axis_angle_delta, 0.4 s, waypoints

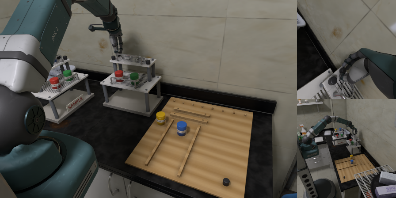R 792 110 250, 0 0 -100, 99 13 0, 23, tips 15 28 124, 24 66 126, 6 66 126. Base. Camera -147 -313 601, 81 24 -53, 25 -97 -6

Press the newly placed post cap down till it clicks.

position: 2.1 0.2 1.2; rotation: 0.05 -1.00 0.03 1.9; gripper: 2.4; thumb: 0.0 0.0 0.0; index: 0.0 0.0 0.0; middle: 0.0 0.0 0.0
base: 0.0 0.0 0.0
